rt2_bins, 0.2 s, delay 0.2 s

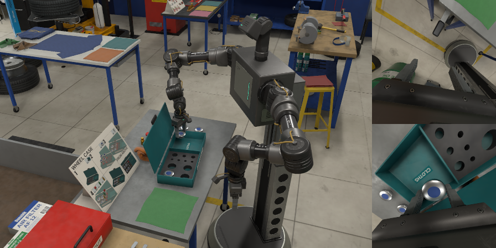R 401 -252 967, -1 0 -100, 78 62 -1, 55. L 330 451 1071, 0 0 -100, -26 -97 0, 79. Base. Camera 773 1465 2168, -19 -82 -54, -97 24 -2

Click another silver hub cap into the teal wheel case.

0 144 160 127 127 128 144 149 128 128 128 128 128 128 71 128 128 128
